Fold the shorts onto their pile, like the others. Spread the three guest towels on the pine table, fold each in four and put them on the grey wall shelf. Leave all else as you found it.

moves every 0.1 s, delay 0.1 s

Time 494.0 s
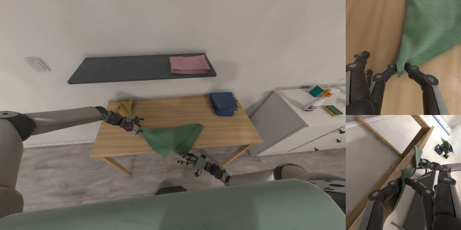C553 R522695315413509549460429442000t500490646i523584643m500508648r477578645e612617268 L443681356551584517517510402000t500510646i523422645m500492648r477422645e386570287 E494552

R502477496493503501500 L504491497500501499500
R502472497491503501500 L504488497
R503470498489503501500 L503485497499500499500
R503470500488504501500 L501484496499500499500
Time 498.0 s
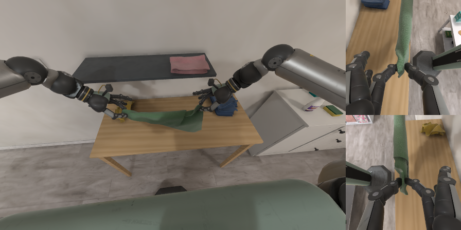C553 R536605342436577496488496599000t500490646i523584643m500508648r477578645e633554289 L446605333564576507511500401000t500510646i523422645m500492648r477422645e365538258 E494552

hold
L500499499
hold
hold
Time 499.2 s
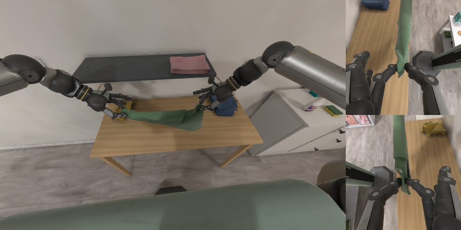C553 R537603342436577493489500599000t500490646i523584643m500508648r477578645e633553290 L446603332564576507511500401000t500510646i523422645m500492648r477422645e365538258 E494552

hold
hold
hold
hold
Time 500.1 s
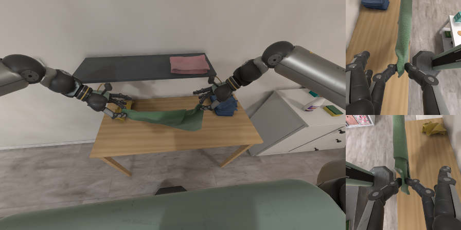C553 R537603342436577493489500599000t500490646i523584643m500508648r477578645e633553290 L446603332564576507511500401000t500510646i523422645m500493648r477422645e365538258 E494552

hold
hold
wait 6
R504480494 L498480494e501490496
R507457490e503483495 L497457490
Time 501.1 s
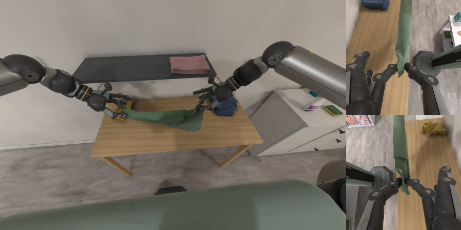C553 R537603342436577493489500599000t500490646i523584643m500508648r477578645e633553290 L446603332564576506511499401000t500510646i523422645m500492648r477422645e365538258 E494552

R505429492e497474503 L498429491
R502425496e491474511 L499426495
R500506499e499503503 L500506499
R499596501499500500500e507532493 L501595501
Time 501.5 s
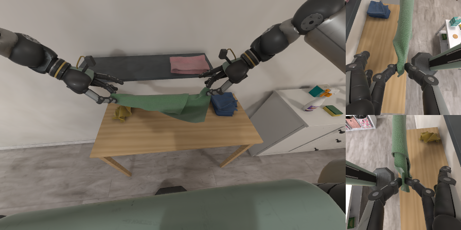C553 R539577340436577494490499599000t500490646i523584643m500508648r477578645e632544291 L445578330564576507511501401000t500510646i523422645m500492648r477422645e365529254 E494552

R500591501 L501590501
R501530500 L500530500500500500500
R501447498 L499447498
R501390495 L499389495e506463495
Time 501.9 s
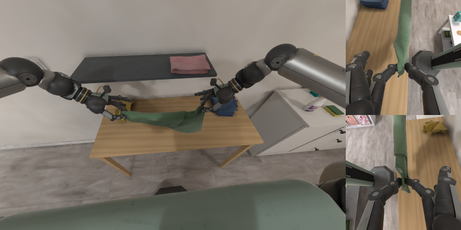C553 R539602339436577492490501599000t500490646i523584643m500508648r477578645e635553286 L445602329564576506510499401000t500510646i523422645m500493648r477422645e364538254 E494552

R500455494 L500455494e503484500
R499571497 L501571497e498522508
R500596503 L500596502e498531510
R500548504 L500547504
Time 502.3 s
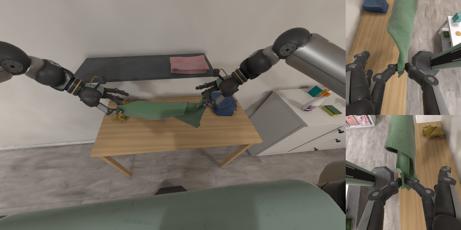C552 R538594341436577494490499599000t500490646i523584643m500508648r477578645e634550291 L445594331564577507510501401000t500510646i523422645m500493648r477422645e364535258 E494552

R501505499 L500505500
R501491493 L500491493
R501490494 L500490493
hold
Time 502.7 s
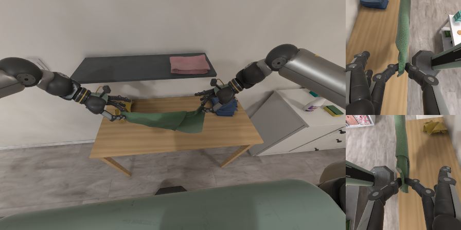C553 R539604339436577493490500599000t500490646i523584643m500508648r477578645e635553286 L445604329564576507510500401000t500510646i523422645m500493648r477422645e364538255 E494552

hold
R500501502
R500500500
hold
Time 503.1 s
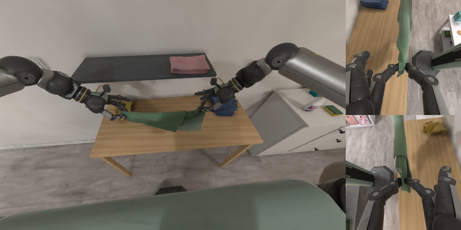C553 R538603340436577493490500599000t500490646i523584643m500508648r477578645e635553287 L445604330564577507511500401000t500510646i523422645m500493648r477422645e364538256 E494552

hold
R501498496 L500498497
hold
R500499499
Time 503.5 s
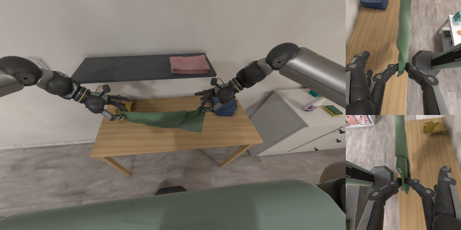C553 R539603339436577493490500599000t500490646i523584643m500508648r477578645e635553288 L445603330564576507511500401000t500510646i523422645m500493648r477422645e364538256 E494552

hold
hold
hold
hold
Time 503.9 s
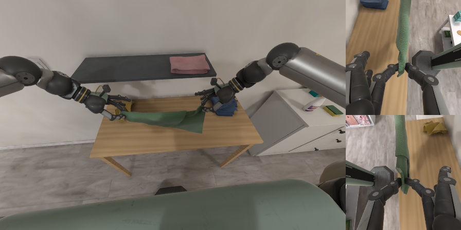C553 R538603339436577493490500599000t500490646i523584643m500508648r477578645e635553287 L445603329564577507511500401000t500510646i523422645m500493648r477422645e364538256 E494552

hold
hold
hold
hold
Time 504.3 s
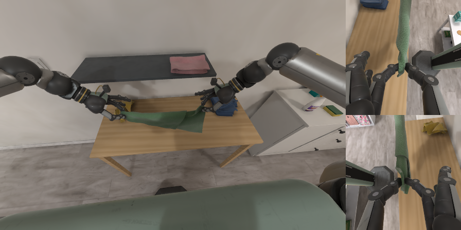C553 R539603339436577493490500599000t500490646i523584643m500508648r477578645e635553287 L445603330564577507511500401000t500510646i523422645m500493648r477422645e364538256 E494552

hold
hold
hold
hold
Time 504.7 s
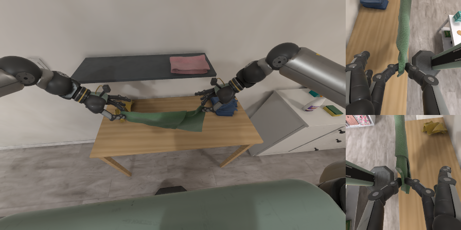C553 R539603339436577493490500599000t500490646i523584643m500508648r477578645e635553287 L445603330564577507511500401000t500510646i523422645m500493648r477422645e364538256 E494552

hold
hold
hold
hold
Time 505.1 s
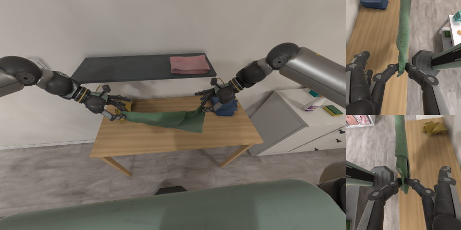C553 R539603339436577493490500599000t500490646i523584643m500508648r477578645e635553287 L445603330564577507511500401000t500510646i523422645m500493648r477422645e364538256 E494552

hold
hold
hold
hold
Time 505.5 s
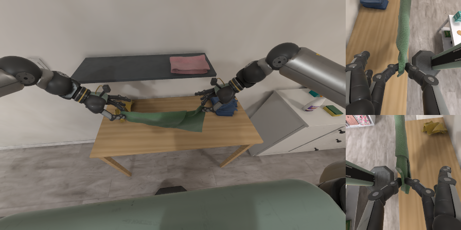C553 R538603339436577493490500599000t500490646i523584643m500508648r477578645e635553287 L445603330564577507511500401000t500510646i523422645m500493648r477422645e364538256 E494552

hold
hold
hold
hold
hold
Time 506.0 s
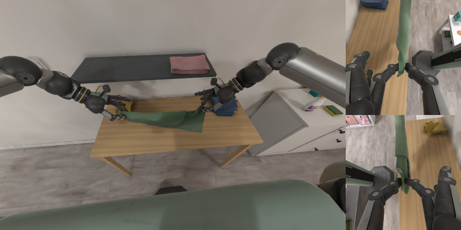C553 R539603339436577493490500599000t500490646i523584643m500508648r477578645e635553287 L445603330564577507511500401000t500510646i523422645m500493648r477422645e364538256 E494552

hold
hold
hold
hold
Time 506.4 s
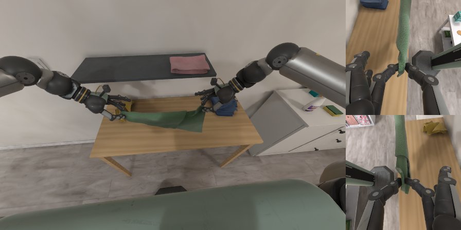C553 R539603339436577493490500599000t500490646i523585643m500508648r477578645e635553287 L445603330564577507511500401000t500510646i523422645m500493648r477422645e364538256 E494552

hold
hold
hold
hold
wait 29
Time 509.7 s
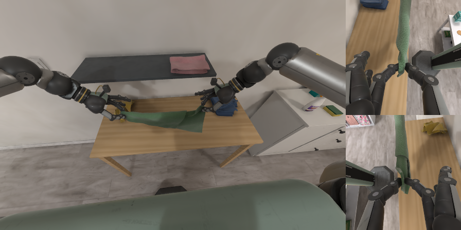C553 R539603339436577493490500599000t500490646i523585643m500508648r477578645e635553287 L445603330564577507511500401000t500510646i523422645m500493648r477422645e364538256 E494552

hold
hold
hold
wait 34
R500504498500501501500 L501494499500500499500
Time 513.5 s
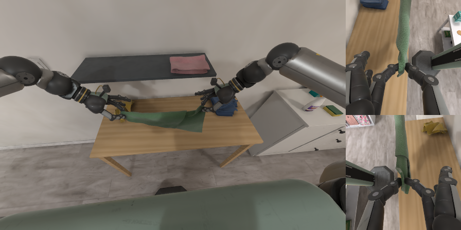C553 R539603339436577493490500599000t500490646i523585642m500508648r477578645e635553287 L445603330564577507511500401000t500510646i523422645m500493648r477422645e364538256 E494552

R499510498500502503500 L503489500500500497500
R498515498500503506500 L505483501501500495500
R497520498500504508500 L508478502501500494500
R494525498500505509500 L510475503501500493500
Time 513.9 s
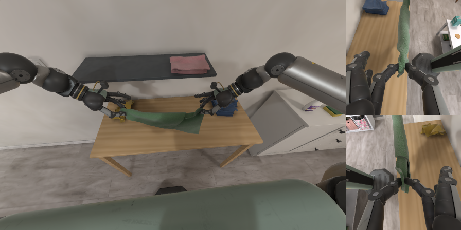C553 R538608339431572495493500600000t500490646i523585642m500508648r477578645e636555285 L447598330568573507511500401000t500510646i523422645m500493648r477422645e364538255 E494552

R492528498500506510500 L511473503500500492500
R491528497500506511500 L512473504501500491500
R490527497500506511500 L513474504501500491500
R487526497501506511500 L514475503500501492500e502496504
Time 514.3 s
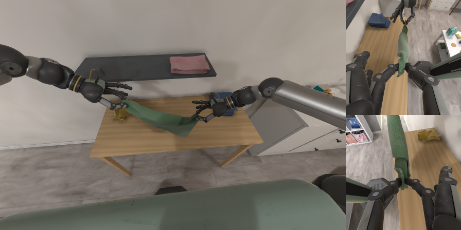C553 R534619339422563500500500600000t500490646i523586642m500508648r477578645e639561279 L451588332575565508511500401000t500510646i523422645m500493648r477422645e363538254 E494552

R485526497502506511500e499512498 L515475503501501492500
R483526497502506510500 L516476504501501492500
R480526497502507510500 L517477503500501492500
R477525496501507511500 L517478504501501493500
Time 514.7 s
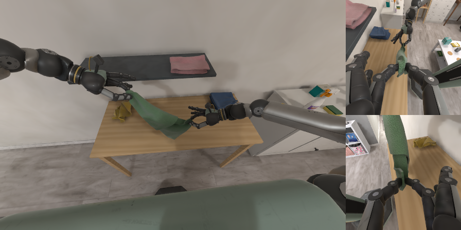C553 R527631338414550508509499600000t500490646i523586642m500508648r477578645e639567278 L458577334583556507509500400000t500510646i523422645m500493648r477422645e364537256 E494552

R476522496502506510500 L517480504501501493500
R475519495502506510500 L518482503501501492500
R474515495502507510500 L517485502500501493500
R474511496502507508500 L516487503500501494500
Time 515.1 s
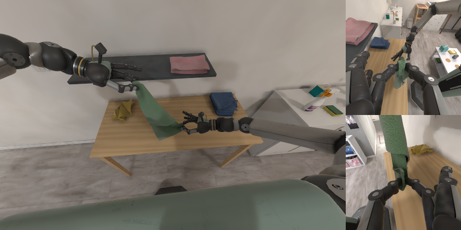C553 R515641337408534518519500598000t500490646i523586642m500508648r477578645e635577279 L467567337589546506507500400000t500510646i523422645m500493648r477422645e365538259 E494552

R473509496502507507500 L516488503501501494500
R472508496502507507500 L516489503501501495500
R471508495503506507500 L516490503500501496500
R470506495503506507500 L516490503500501495500
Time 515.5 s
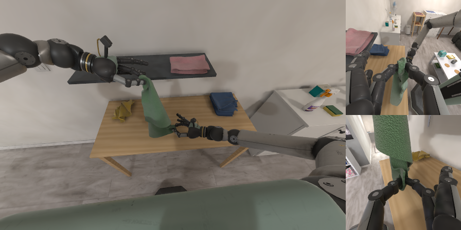C553 R503645335407522528529500596000t500491646i523586642m500509648r477578645e629589280 L474562339592539505505500400000t500510646i523422645m500493648r477422645e367539263 E494552

R469505495502507506500e479527504 L515491503500501495500
R471504495502507506500e479525504 L513493502501501496500e505509511
R474503496502505505500e480523502 L511495501501501496500e504511510
R481502497501504503500 L508497501e502507507
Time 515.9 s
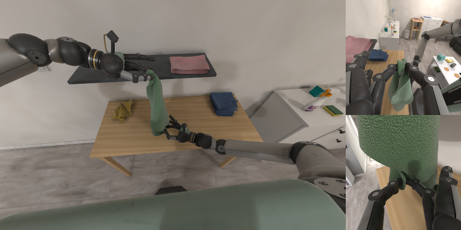C553 R490647334408512537538500593000t500491645i523586642m500509648r477578645e621600282 L481559340594533503503500400000t500510646i523422645m500493648r477422645e369541268 E494552

R487501497501503502500 L506497500500500498500e504506506
R493501497 L504498499e502504504
L502498499
hold
